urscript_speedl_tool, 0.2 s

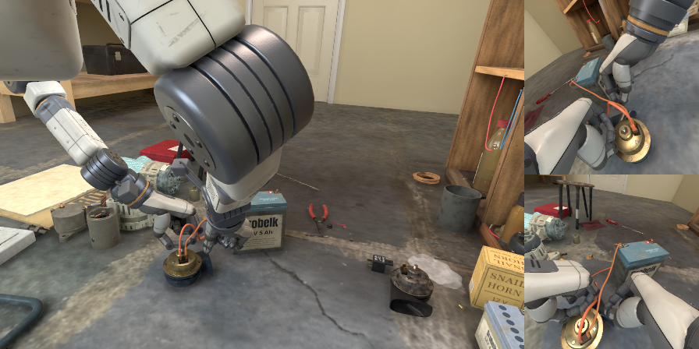R -91 377 539, -44 89 15, 47 8 88, 0, tips 15 43 124, 18 52 126, 6 44 72, -9 40 64, -21 39 57. L -147 391 547, 17 98 -12, -84 8 -53, 0, tips 16 -42 105, 20 -50 107, 7 -45 63, -10 -43 56, -22 -41 51. Camera 441, 1 37 93, 100 -4 0

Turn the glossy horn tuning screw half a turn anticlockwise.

speedl(in_tool([0.002, 0.001, 0.007, 0.00, 0.00, 0.00]), a=5) # right
rq_move(255) # right
set_thumb([-0.004, -0.047, 0.020]) # right
set_index([-0.008, 0.047, 0.021]) # right
set_middle([0.000, 0.000, -0.012]) # right
set_ring([0.000, 0.000, -0.012]) # right
set_little([0.004, 0.000, -0.005]) # right
speedl(in_tool([0.000, 0.000, 0.000, 0.00, 0.00, 0.00]), a=5) # left
rq_move(255) # left
set_thumb([0.000, 0.000, 0.000]) # left
set_index([0.000, 0.000, 0.000]) # left
set_middle([0.000, 0.000, 0.000]) # left
set_ring([0.000, 0.000, 0.000]) # left
set_little([0.000, 0.000, 0.000]) # left
